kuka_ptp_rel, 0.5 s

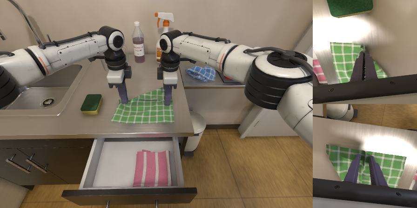R joints 89 -2 -102 36 99 -82 -53, 609 -48 924, 0 0 -100, -100 0 0, 25. L joints 87 17 -91 58 88 -87 -50, 594 137 939, 1 0 -100, 100 0 1, 3. Torso joints 401. Base. Head 0 46. Camera 150 0 1371, 70 0 -72, 0 -100 0

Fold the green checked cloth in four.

R: PTP_REL {A1 -0.24, A2 0.00, A3 0.28, A4 -0.62, A5 0.18, A6 -0.18, A7 -0.61}
R: GRIP(13.1)
L: PTP_REL {A1 0.01, A2 0.02, A3 0.00, A4 0.05, A5 0.00, A6 0.00, A7 0.03}
L: GRIP(3.3)
